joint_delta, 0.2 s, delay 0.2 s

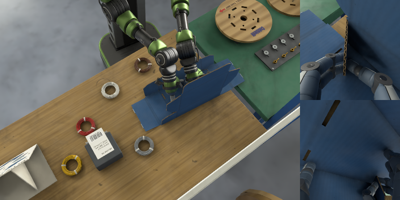R joints -14 22 74 -24 -58 -106, 693 -69 20, 27 34 -90, -72 70 5, 126, tips 0 -74 145, 12 70 148, -12 74 147. L joints -23 25 64 -20 -36 150, 726 60 25, 50 45 -74, 67 -74 0, 0, tips 0 0 141, 12 -15 146, -12 -13 145. Torso joints 615. Base. Camera 1121 -450 1217, -36 19 -91, 45 89 0

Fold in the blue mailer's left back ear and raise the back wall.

R470480536477477514497t500503502i500492503m500500500 L520463567546484448500t500487492i500517493m500518493 B500500499
